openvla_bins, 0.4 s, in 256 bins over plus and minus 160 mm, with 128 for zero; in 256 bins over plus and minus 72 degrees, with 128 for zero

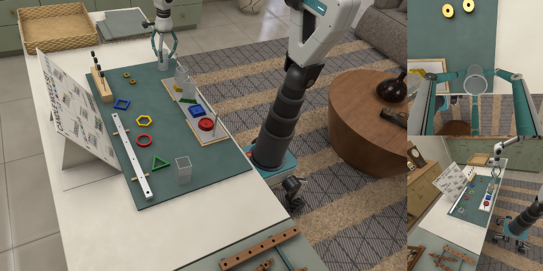R -189 -364 1431, -11 68 72, 8 -72 69, 45, tips 0 -28 199, 25 15 199, -26 15 199. Base. Camera 1664, 10 -68 -73

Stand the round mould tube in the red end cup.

129 122 121 128 128 128 43 128 133 127 123 125 126 133 124 126 128 128 128
